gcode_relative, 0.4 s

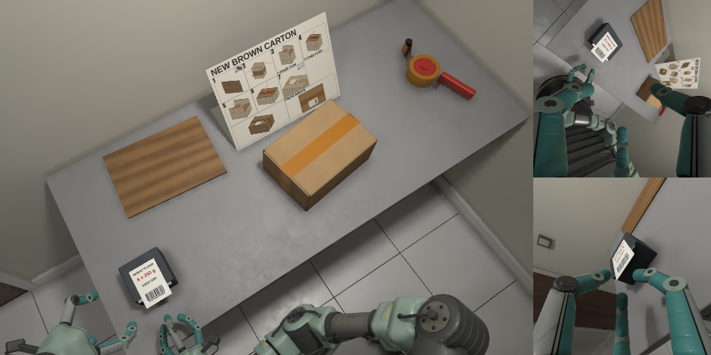R 575 20 100, 85 -48 -21, -18 10 -98, 37, tips 0 -27 146, 23 13 146, -23 13 147. L 612 70 426, 9 -54 -84, 73 -53 42, 88, tips 0 52 146, 45 -26 147, -45 -26 147. Base. Camera 314 -13 1252, 19 -35 -92, -88 -47 0

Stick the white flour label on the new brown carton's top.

T1 G91 G1 X21.0 Y-8.7 Z-11.0
T2 G91 G1 X0.0 Y0.0 Z0.0 A0.0 B0.0 C0.0 S88.9
